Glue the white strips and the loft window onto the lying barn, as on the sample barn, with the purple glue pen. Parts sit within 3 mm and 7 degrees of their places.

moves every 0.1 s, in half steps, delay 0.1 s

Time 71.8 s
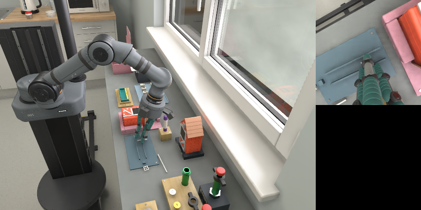C536 R483676433471595492451493587022e453577441

R500500500500500500500
hold
R501500499
hold
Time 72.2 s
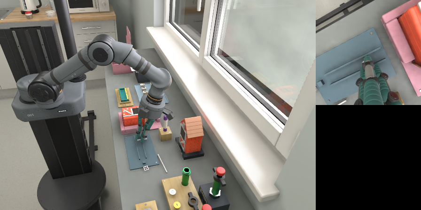C536 R483676433471596492452493587014e453577441

R500498500
R499486501500498497500
R496474504501494493500
R490458515504478474500
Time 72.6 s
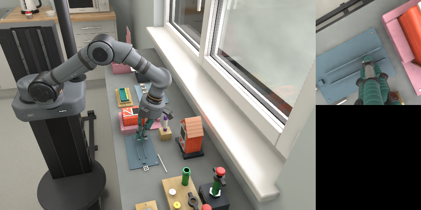C536 R483675433472596492451493587014e452576441

R482446527504458453500
R474438533499446438500
R474438536494444431500
R474450538489444440500
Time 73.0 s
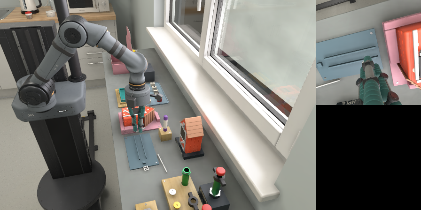C536 R480664438507599489430512570014e427558440

R474464541486446456500
R472478547486448480500
R465490546483448504500
R468498539486452522500
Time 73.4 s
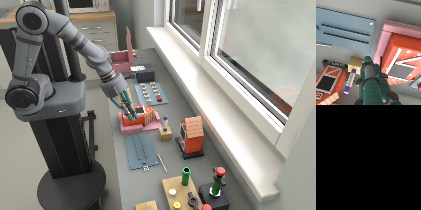C536 R473655447544589491417544535014e400549440

R471504533491458535500
R469506534494460540500
R466506539497456543500
R464508540500454543500
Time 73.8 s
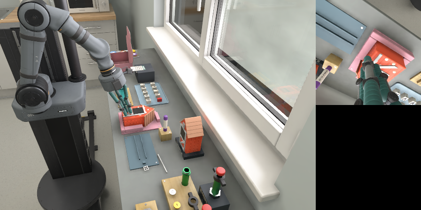C536 R466655454527596496404527501014e403547442

R473516530502466537500
R485522516503482524500
R495516506502494513500
hold
